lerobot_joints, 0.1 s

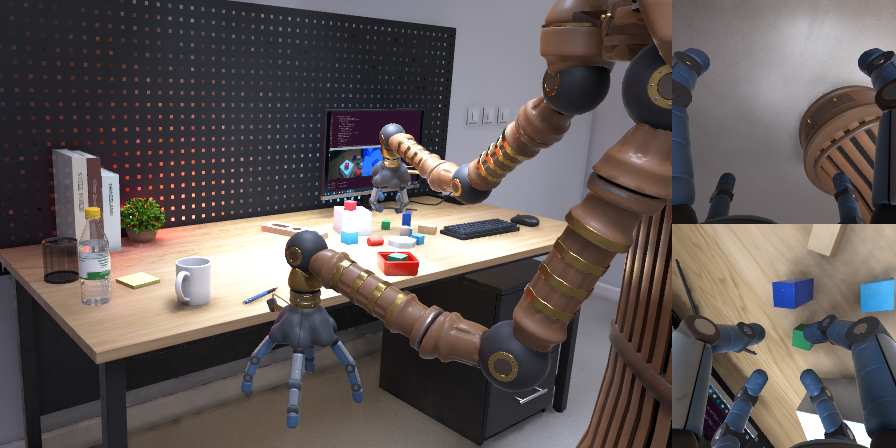R joints 67 48 -12 60 -8 -81 -102, 443 -1064 848, -2 -52 -86, 72 59 -37, 64, tips 0 -42 179, 42 0 179, 0 42 179, -42 0 179. L joints -27 16 -2 92 0 -108 118, 586 -28 668, 0 0 -100, 0 -100 0, 195, tips 0 110 179, 110 0 179, 0 -110 179, -110 0 179. Torso joints 303. Camera 434 1102 1279, 9 -97 -23, -99 -10 5
{"right_j1.pos": 67.3, "right_j2.pos": 48.2, "right_j3.pos": -11.7, "right_j4.pos": 59.6, "right_j5.pos": -8.3, "right_j6.pos": -80.8, "right_j7.pos": -101.8, "right_grip.pos": 33, "right_thumb_x.pos": 0.0, "right_thumb_y.pos": -41.7, "right_thumb_z.pos": 178.8, "right_index_x.pos": 41.8, "right_index_y.pos": 0.4, "right_index_z.pos": 178.5, "right_middle_x.pos": 0.4, "right_middle_y.pos": 41.7, "right_middle_z.pos": 178.6, "right_ring_x.pos": -41.9, "right_ring_y.pos": 0.0, "right_ring_z.pos": 178.7, "left_j1.pos": -26.7, "left_j2.pos": 16.2, "left_j3.pos": -1.5, "left_j4.pos": 91.9, "left_j5.pos": 0.5, "left_j6.pos": -108.1, "left_j7.pos": 118.3, "left_grip.pos": 100, "left_thumb_x.pos": 0.0, "left_thumb_y.pos": 109.8, "left_thumb_z.pos": 178.8, "left_index_x.pos": 109.9, "left_index_y.pos": 0.0, "left_index_z.pos": 178.8, "left_middle_x.pos": 0.0, "left_middle_y.pos": -109.8, "left_middle_z.pos": 178.8, "left_ring_x.pos": -109.8, "left_ring_y.pos": 0.0, "left_ring_z.pos": 178.8, "t1.pos": 303.1}

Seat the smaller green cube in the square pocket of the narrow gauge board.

{"right_j1.pos": 67.5, "right_j2.pos": 49.4, "right_j3.pos": -11.6, "right_j4.pos": 54.3, "right_j5.pos": -8.2, "right_j6.pos": -76.0, "right_j7.pos": -101.5, "right_grip.pos": 33, "right_thumb_x.pos": 0.0, "right_thumb_y.pos": -41.9, "right_thumb_z.pos": 178.9, "right_index_x.pos": 42.1, "right_index_y.pos": 0.4, "right_index_z.pos": 178.7, "right_middle_x.pos": 0.4, "right_middle_y.pos": 42.0, "right_middle_z.pos": 178.7, "right_ring_x.pos": -42.1, "right_ring_y.pos": 0.0, "right_ring_z.pos": 178.6, "left_j1.pos": -26.7, "left_j2.pos": 16.3, "left_j3.pos": -1.5, "left_j4.pos": 91.9, "left_j5.pos": 0.5, "left_j6.pos": -108.1, "left_j7.pos": 118.3, "left_grip.pos": 100, "left_thumb_x.pos": 0.0, "left_thumb_y.pos": 109.8, "left_thumb_z.pos": 178.8, "left_index_x.pos": 109.9, "left_index_y.pos": 0.0, "left_index_z.pos": 178.8, "left_middle_x.pos": 0.0, "left_middle_y.pos": -109.8, "left_middle_z.pos": 178.8, "left_ring_x.pos": -109.8, "left_ring_y.pos": 0.0, "left_ring_z.pos": 178.8, "t1.pos": 303.1}
